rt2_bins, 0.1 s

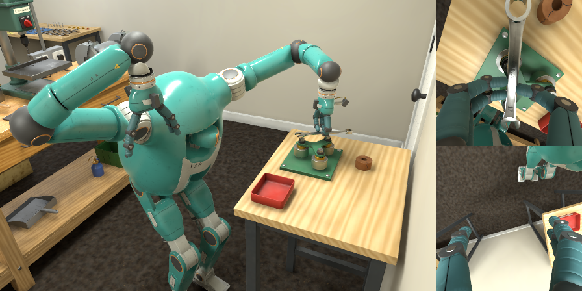R 280 -299 1161, 0 0 -100, 0 100 0, 126, tips 0 -75 146, 12 74 147, -12 74 147. L 429 338 957, -2 -1 -100, 72 -70 -1, 12, tips 0 19 130, 12 -10 131, -12 -10 131. Base. Camera 957 -749 1591, -61 62 -50, 73 68 -5

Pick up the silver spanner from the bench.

0 128 128 128 128 128 128 0 128 128 128 128 128 128 128 128 128 128 128 128 129 128 129 255 128 128 128 128 128 128 128 128 128 128 128 128
